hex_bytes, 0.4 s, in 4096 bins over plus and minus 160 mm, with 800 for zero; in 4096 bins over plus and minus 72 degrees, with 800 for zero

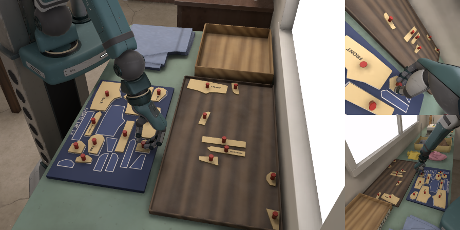R -81 701 659, -39 92 -9, 89 34 -30, 10, tips 15 33 125, 24 58 125, 6 59 126. Base. Camera 738, 0 67 74, 100 0 0

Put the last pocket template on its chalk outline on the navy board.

7F77FC7FC800800800C897FF7E18017FE8437FB80081C802800800800
